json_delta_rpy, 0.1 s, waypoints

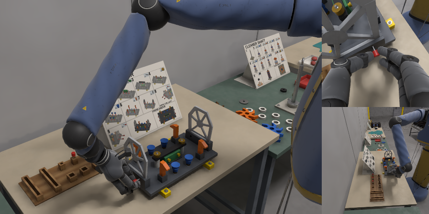R 663 -33 66, -34 -45 -82, -53 82 -23, 9, tips 0 -14 176, 15 14 178, -15 21 179. Base. Camera 273 826 919, 27 -82 -50, -95 -32 1

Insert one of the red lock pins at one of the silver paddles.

{"arm": {"position": {"x": 0.8, "y": 0.3, "z": 0.2}, "rotation": {"roll": 0.0, "pitch": 0.0, "yaw": 0.1}, "grip": 0.00, "thumb": {"thumb_x": 0.0, "thumb_y": 8.6, "thumb_z": -3.1}, "index": {"index_x": 0.0, "index_y": -15.5, "index_z": -6.6}}}
